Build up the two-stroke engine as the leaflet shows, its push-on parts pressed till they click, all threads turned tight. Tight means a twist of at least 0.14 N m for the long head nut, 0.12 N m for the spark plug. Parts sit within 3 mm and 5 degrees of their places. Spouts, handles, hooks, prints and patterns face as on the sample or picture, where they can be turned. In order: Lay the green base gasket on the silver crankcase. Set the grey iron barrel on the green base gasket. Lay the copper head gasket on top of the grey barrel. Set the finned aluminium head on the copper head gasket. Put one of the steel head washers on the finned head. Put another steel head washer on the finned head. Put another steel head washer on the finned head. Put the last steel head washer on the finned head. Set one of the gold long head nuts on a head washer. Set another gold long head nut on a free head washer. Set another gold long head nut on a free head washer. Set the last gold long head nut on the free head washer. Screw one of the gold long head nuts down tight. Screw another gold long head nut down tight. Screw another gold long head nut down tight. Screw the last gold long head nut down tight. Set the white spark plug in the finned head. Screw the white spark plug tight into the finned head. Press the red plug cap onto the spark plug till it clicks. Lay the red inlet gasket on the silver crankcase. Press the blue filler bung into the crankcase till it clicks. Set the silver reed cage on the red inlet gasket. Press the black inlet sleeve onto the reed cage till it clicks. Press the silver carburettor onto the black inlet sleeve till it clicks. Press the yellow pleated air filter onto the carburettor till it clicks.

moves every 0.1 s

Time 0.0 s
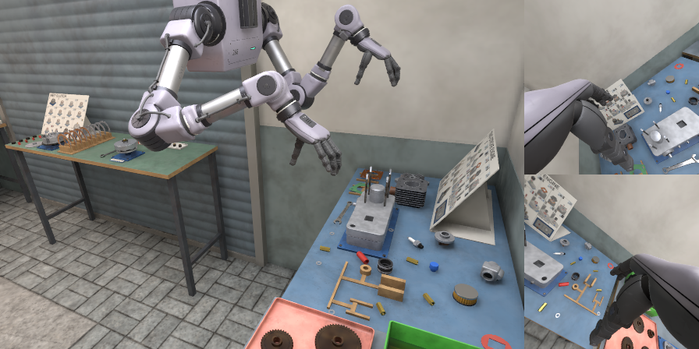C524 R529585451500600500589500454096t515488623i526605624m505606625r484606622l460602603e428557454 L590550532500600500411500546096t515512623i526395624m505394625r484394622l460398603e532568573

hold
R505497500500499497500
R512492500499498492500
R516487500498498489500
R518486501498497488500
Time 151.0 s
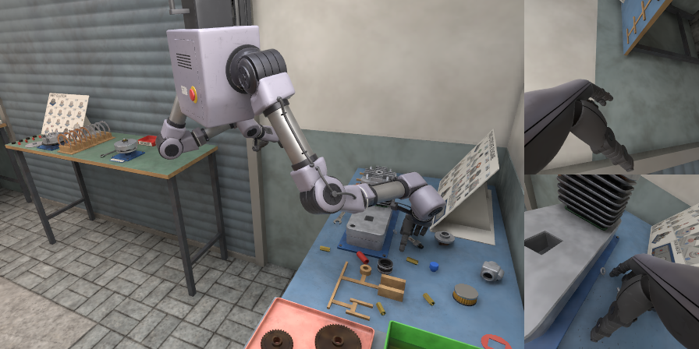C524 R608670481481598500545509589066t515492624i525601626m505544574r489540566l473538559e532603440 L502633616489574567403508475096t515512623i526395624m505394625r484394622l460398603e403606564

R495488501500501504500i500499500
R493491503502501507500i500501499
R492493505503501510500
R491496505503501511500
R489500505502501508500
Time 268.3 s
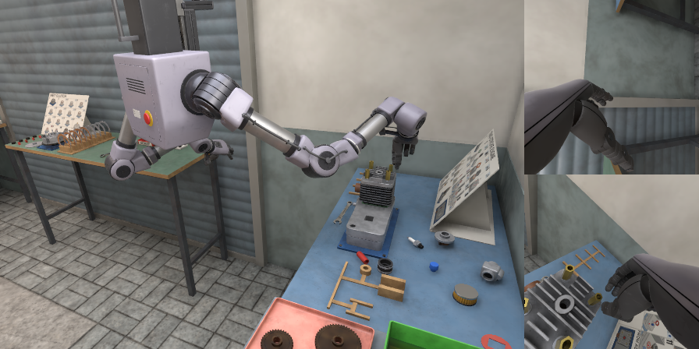C524 R614622528500600500529500596019t515530624i522564625m505564625r489540566l473537560e535597477 L442647623477574563410508457096t515512623i526395624m505394625r484394622l460398603e355620552

R479501499
R496502488501500501500t511503500
R507500489t506504500
Rt501501500
hold
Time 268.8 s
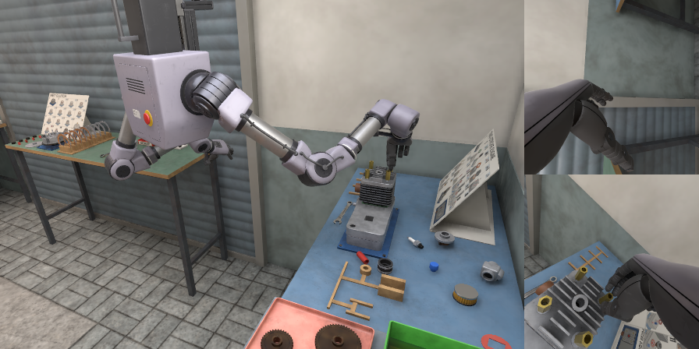C524 R608622526501600500529500596019t516530625i522564625m505563625r489540566l473537560e533599472 L442647623477574563410508457096t515512623i526395624m505394625r484394622l460398603e355620553

hold
hold
hold
R500502500
R500504501
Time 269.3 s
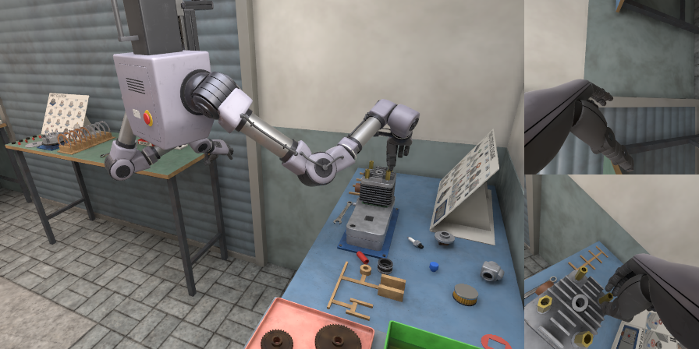C524 R608623526500600500529500596019t515530624i522564625m505563625r489540566l473537560e533599472 L442647623477574563410508457096t515512623i526395624m505394625r484394622l460398603e355620553

hold
R500501500
hold
hold
Rt500502500i500498500m500498500
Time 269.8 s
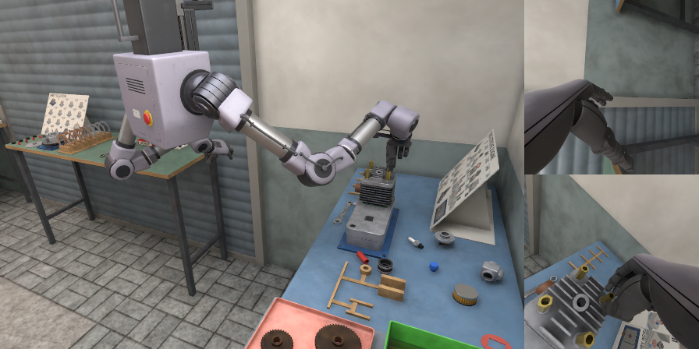C524 R608624526500600500529500596019t515530624i522564625m505563625r489540566l473537560e533599472 L441647623477574563410508457096t515512623i526395624m505394625r484394622l460398603e355620553

Rt500505500i500495500m500495500
Ri499495500m500495500
Rt500505500i499494500m500495500
Rt500505500i499494500m500495500
Rt500500499i500499500m500495500
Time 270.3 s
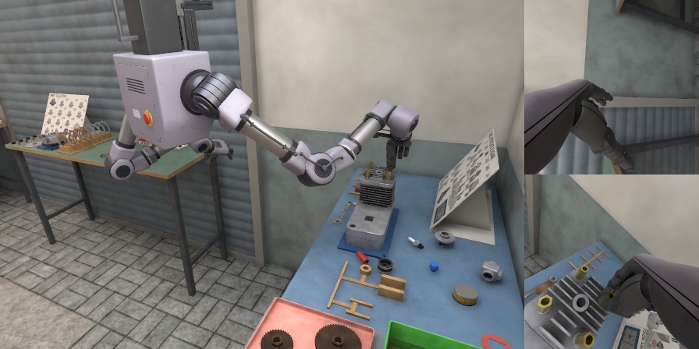C524 R608624526500600500529500596008t515535625i521558626m505557626r489540566l473537560e533599472 L442647623477574563410508457096t515512623i526395624m505394625r484394622l460398603e355620553

Rt500502499i500497499m500499499
Rt502522492i499487495m500491495r500500498l500500499
Rt505537482i498479491m500484490r500500497l500500497
Rt505538480i498478490m500483490
Rr500500497
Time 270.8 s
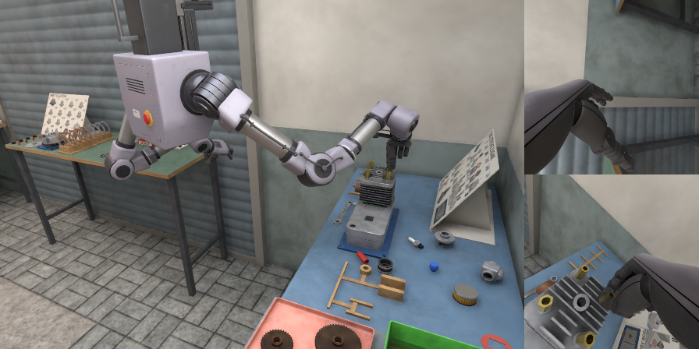C524 R608624526500600500529500596004t514537624i521557626m505555625r489540564l473537557e533599472 L441647623477574563410508457096t515512623i526395624m505394625r484394622l460398603e355620553

Rr500500497l500500498
Rl500500498
Rt506536481r500500497l500500498
Rl500500498
R501500500500501501500
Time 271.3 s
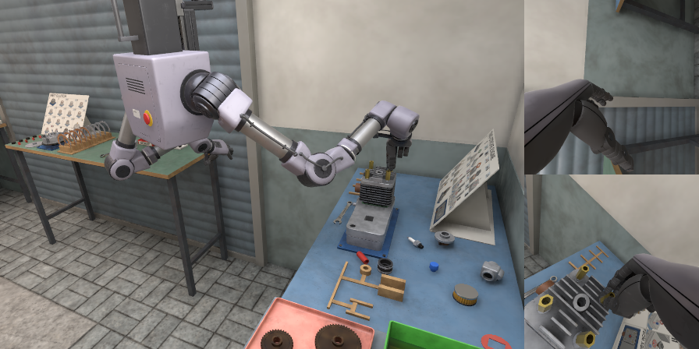C524 R608624526500600500529500596004t514537624i521557626m505555625r489541559l473537554e533599471 L441647623476574563410508457096t515512623i526395624m505394625r484394622l460398603e355620553

R501500500500506501500r500501497l500501498
R500500500500510500500t507538478i498477489m500482489l500501498
R500500500499512500500t508542474i498475487m500480487
R501500500499513500500t507537480i498478490m500482490r500501499l500501499
R501500500500514500500t509540476i498476488m500480488l500501499
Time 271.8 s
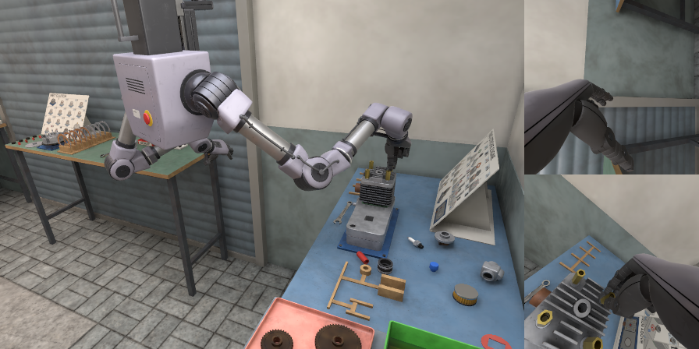C524 R608624526500600500547500588004t512537624i521557626m505556625r488542556l473539552e530602471 L441647623476574563410508457096t515512623i526395624m505394625r484394622l460398603e355620553

R501500500500513500500t511544472i498474487m500478486r500501499l500501499
R501500500500513500500t512548467i498472485m500476484l500501499
R501500500500513500500
R501500500499513500500
R501499500499512500500t514547467
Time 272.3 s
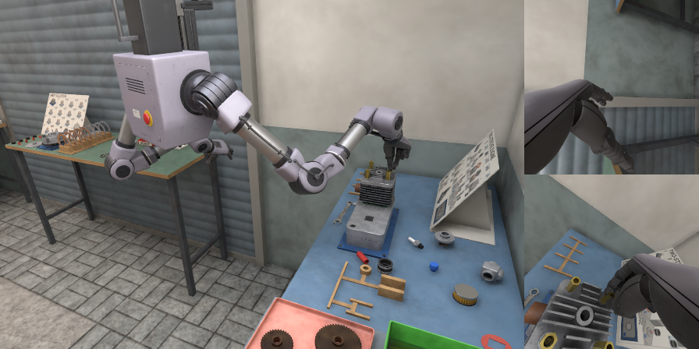C524 R608624527500600500567500574002t509539623i521556625m505555625r488543556l472540551e527605472 L441647623476574563410508457096t515512623i526395624m505394625r484394622l460398603e355620553

R500499500500512500500
R501499500500513500500t516545471i498473486m500477485
R501499500499513501500t516539478i498477489m500480488r500501499l500501500
R500499500499513501500t516535481i498479490m500482490r500501500
R500499500500513500500t517539477i498477489m500480488
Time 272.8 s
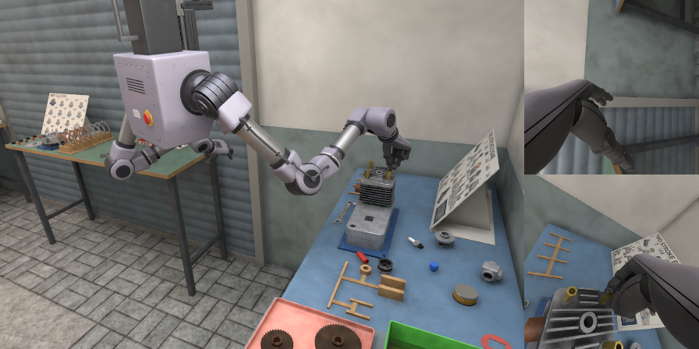C524 R608624526500600500583500556000t511539623i521557626m505549622r488544555l472541551e524608475 L442647623477574563410508457096t515512623i526395624m505394625r484394622l460398603e355620553

R499500501500513500500t517544471i498474486m500479486
R500500502500513500500t516547466i498468482m500490493
R500500502500513500500t516546468i498469483m500487491
R500499502499512500500
R500499502499512500500t516545468m500487490
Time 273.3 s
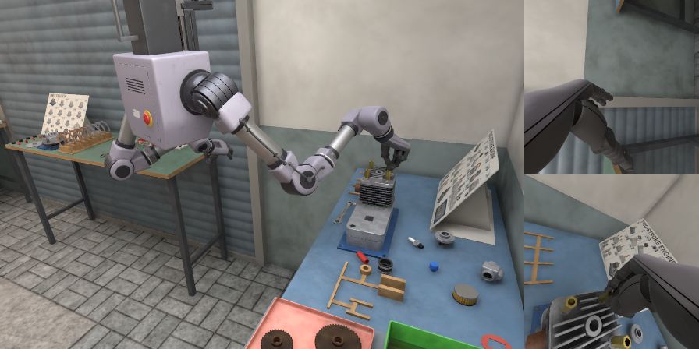C524 R608624526500600500594500535000t512540623i521558626m505545621r488544555l472541551e522610481 L441647623476574563410508457096t515512623i526395624m505394625r484394622l460398603e355620552

R500500502500509500500
R500500502500506500500
R501500502500505500500t516544469i498468482
R501500503500505500500
R501500503500504500500
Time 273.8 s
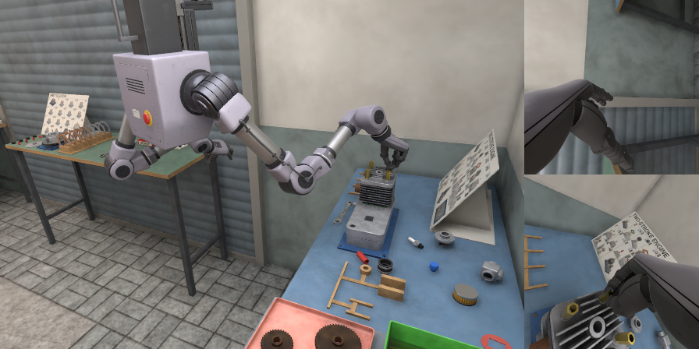C524 R608624526501600500597499524000t512540623i521558626m505545621r488544555l472541551e520611484 L441648622476574563410508457096t515512623i526395624m505394625r484394622l460398603e355620553

R501500503500504501500
R501500502500505501500
R501500503500505500500
R501500501500500500500
hold
